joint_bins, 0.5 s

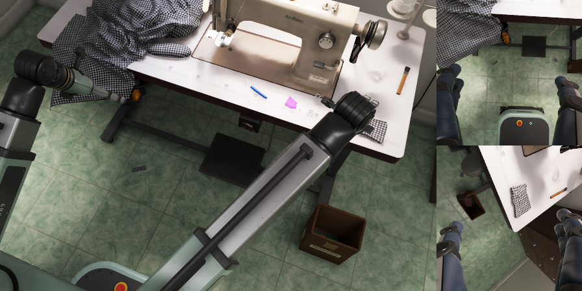R joints 26 107 235 4 -75 -8, 736 -485 926, 50 -16 -85, 81 -26 52, 126, tips 0 -75 146, 12 74 147, -12 74 147. L joints 0 114 46 0 -86 90, 589 170 922, 47 0 -88, 0 -100 0, 126, tips 0 75 145, 12 -74 147, -12 -74 147. Torso joints 436. Camera 147 -354 1716, 45 18 -87, 38 -93 0

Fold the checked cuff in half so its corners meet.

done
